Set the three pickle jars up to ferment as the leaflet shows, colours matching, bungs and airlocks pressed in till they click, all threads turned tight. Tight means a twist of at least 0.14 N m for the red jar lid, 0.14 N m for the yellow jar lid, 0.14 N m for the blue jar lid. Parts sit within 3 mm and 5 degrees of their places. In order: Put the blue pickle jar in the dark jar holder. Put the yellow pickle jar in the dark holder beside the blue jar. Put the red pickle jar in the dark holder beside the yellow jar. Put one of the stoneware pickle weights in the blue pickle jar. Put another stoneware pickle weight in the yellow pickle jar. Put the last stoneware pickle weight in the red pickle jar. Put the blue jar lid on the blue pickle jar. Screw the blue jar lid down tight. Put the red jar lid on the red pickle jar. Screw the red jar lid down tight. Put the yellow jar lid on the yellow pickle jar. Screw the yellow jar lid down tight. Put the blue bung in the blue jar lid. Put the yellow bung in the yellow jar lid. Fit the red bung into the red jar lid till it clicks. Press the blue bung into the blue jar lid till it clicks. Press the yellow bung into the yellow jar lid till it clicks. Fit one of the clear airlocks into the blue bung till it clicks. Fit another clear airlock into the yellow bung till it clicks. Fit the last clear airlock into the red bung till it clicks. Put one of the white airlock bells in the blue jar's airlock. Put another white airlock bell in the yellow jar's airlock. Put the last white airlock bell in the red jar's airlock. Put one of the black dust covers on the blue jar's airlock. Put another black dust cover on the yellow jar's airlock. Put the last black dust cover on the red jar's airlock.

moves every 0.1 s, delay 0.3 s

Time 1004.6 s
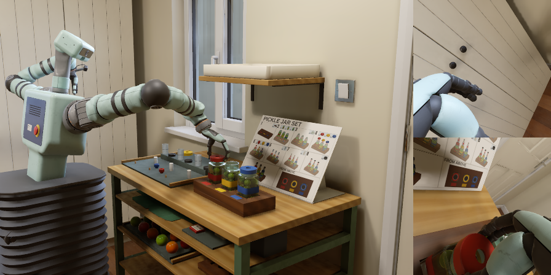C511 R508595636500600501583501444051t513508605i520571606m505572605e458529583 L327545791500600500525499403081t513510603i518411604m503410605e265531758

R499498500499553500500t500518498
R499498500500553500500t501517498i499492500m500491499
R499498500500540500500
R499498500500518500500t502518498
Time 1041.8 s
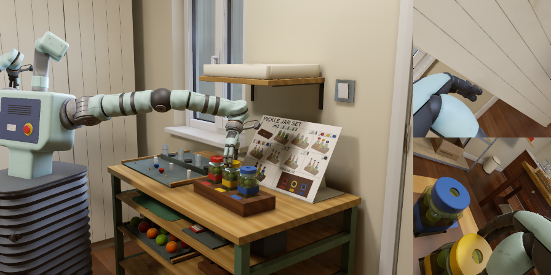C511 R520594616500600500462500407062t513502605i520576605m506576605e456538634 L254545783500600500561500421081t513510603i518411604m503410605e209531729

R499498500501450500500
R499498500501450500500e473494464
R499499499501449500500
R499499499501449500500
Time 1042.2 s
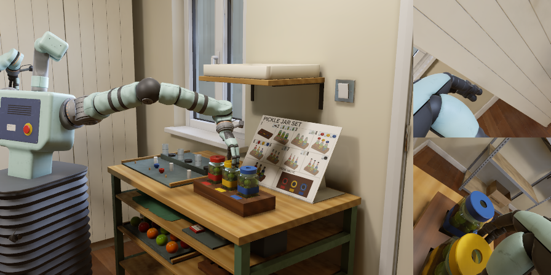C511 R520594615500600499531500405062t513502605i520576605m505576605e445528615 L254545782501600500561500421081t513510603i518411604m503410605e209531729

R499498499501449500500e478508475
R499498498501454500500t500503500i500496500m500497500
R500499498501473499500t500505500i500495500m500495500
R501498498501491499500t500505500i500495500m500495500
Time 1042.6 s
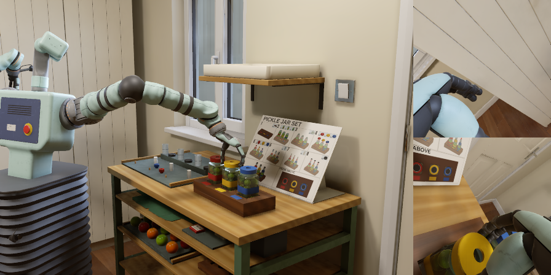C511 R520594616500600499589500455062t513502605i520576605m505576605e434526601 L254545782501600500561499421081t513510603i518411604m503410605e209531729

Rt500505500i499500500m500501500
R499498499500501500500t500501500i500499500m500499500
R498498499500502500500t500512500i499494500m500494499
R499498499501508500500t501522497i499488499m500488498
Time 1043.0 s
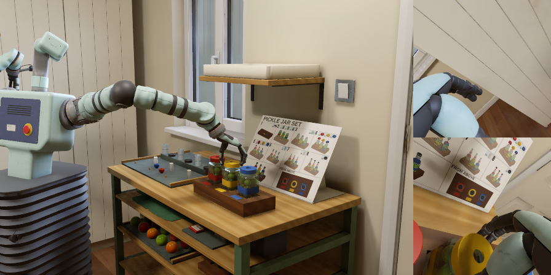C511 R521594616501600500600499498055t513505605i520573605m505573605e429530596 L254544782501600500561500421081t513510603i518411604m503410605e210532729

R499499499501525500500t502528495i499485499m500486497e507493508
R499499499500541500500
R499498499499550500500t502528494i499484498m499485497e521493524
R500498499499553500500
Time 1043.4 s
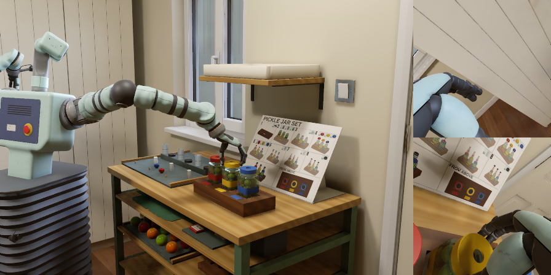C511 R521594616500600500600500492052t512507605i520572605m505572605e429529596 L254545783501600500561500421081t513510603i518411604m503410605e209532729

R500498499499553500500t502527495
R499498498499553500500t502525496i498486499m500487498
R498498498499553500500t502522497i498488499m500489498
R498498499499550500500t502519498i498490500m500491499
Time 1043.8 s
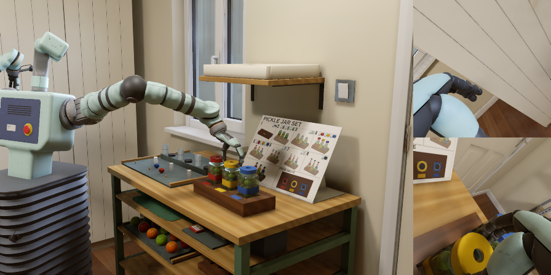C511 R521595616500600501570500429051t513508604i521571605m505572605e438526606 L254545783501600500561500421081t513510603i518411604m503410605e210532729

R498498500499539500500t502517499i498492500m500492499
R498498500499528500500t504516499m500493499
R498498499500524500500t506518498m500492498
R498497499500521500500t508527496i498487499m499487498
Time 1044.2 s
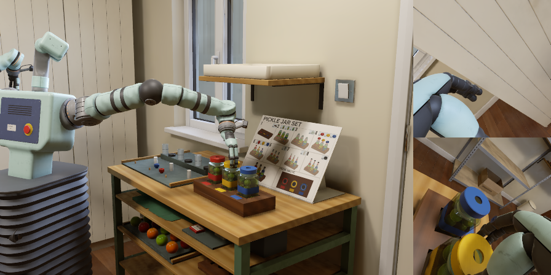C511 R521595615500600501498501400051t511507604i521570605m505571605e450532622 L254545783501600500561500421081t513510603i518411604m503410605e209532729

R498497500499512500500t510529495i498486498m499487497
Rt513530495m499486497
Rt515529495
Rt516528495m498486497
